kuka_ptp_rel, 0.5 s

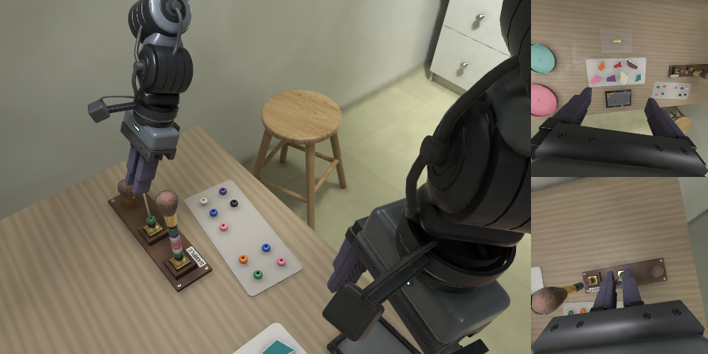R joints -14 54 -24 93 -21 -39 -95, 369 -451 154, 38 -14 -91, -35 -94 0, 16. L joints 82 13 -99 75 -68 -2 -60, 536 14 375, 4 -17 -98, -53 -84 12, 94. Torso joints 728. Base. Camera 753 34 759, -60 -36 -71, -52 86 0

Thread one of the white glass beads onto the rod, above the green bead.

R: PTP_REL {A1 4.06, A2 -5.07, A3 -4.95, A4 -9.68, A5 5.45, A6 3.86, A7 -5.98}
R: GRIP(12.9)
